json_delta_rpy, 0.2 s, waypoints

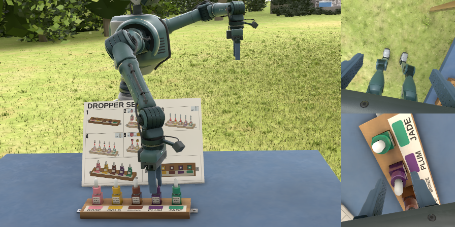R 164 -747 77, 0 -1 -100, -18 -98 1, 42. L 461 62 350, 0 0 -100, 0 -100 0, 110. Base. Camera 321 -1948 612, -8 96 -25, 100 7 -4

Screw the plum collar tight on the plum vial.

{"right": {"position": {"x": -0.1, "y": 0.7, "z": 34.2}}, "left": {"position": {"x": 0.1, "y": 0.1, "z": 0.2}}}
